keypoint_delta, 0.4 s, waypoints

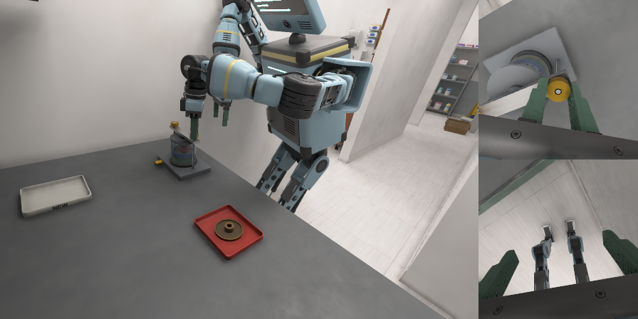R -48 343 1045, 0 100 0, -40 0 91, 110. L -115 303 740, 0 100 0, 7 0 -100, 27. Base. Camera 461, 5 46 89, 99 -12 0

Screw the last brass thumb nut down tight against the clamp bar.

R499500500 L498500501494500526510500472 B500500500
